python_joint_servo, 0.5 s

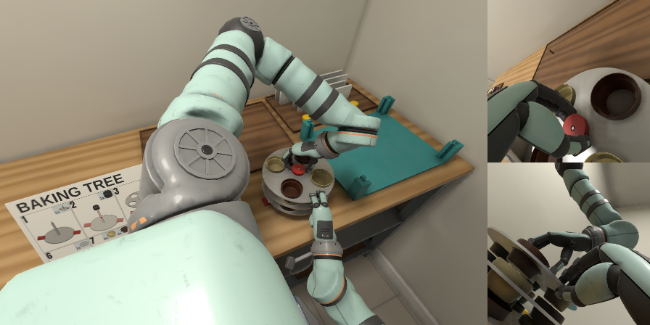R joints 47 -6 -91 69 -76 -48 147, 311 300 105, 41 81 -40, 19 36 91, 0, tips 13 34 105, 18 45 105, 3 47 105. L joints 71 79 -92 114 -137 123 -39, 324 395 120, 0 0 -100, 68 -73 0, 31, tips 14 -17 104, 18 -61 105, 4 -61 105. Torso joints 364. Base. Head 67 48. Camera 37 75 612, 24 61 -76, 92 -39 -3
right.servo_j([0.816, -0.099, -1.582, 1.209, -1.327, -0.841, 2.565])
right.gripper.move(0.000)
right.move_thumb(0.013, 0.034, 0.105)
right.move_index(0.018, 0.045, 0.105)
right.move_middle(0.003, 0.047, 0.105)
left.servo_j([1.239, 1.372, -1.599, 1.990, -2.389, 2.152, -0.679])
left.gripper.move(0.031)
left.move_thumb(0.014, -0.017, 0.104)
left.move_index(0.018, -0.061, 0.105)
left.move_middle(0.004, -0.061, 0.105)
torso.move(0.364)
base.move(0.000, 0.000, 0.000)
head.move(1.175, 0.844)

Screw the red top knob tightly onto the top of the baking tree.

right.servo_j([0.816, -0.095, -1.580, 1.216, -1.320, -0.836, 2.556])
right.move_thumb(0.014, 0.052, 0.098)
right.move_index(0.017, 0.036, 0.101)
right.move_middle(0.003, 0.042, 0.103)
left.servo_j([1.321, 1.426, -1.749, 2.209, -2.657, 2.034, -0.939])
left.gripper.move(0.032)
left.move_thumb(0.015, -0.016, 0.105)
left.move_index(0.018, -0.060, 0.105)
left.move_middle(0.004, -0.062, 0.105)
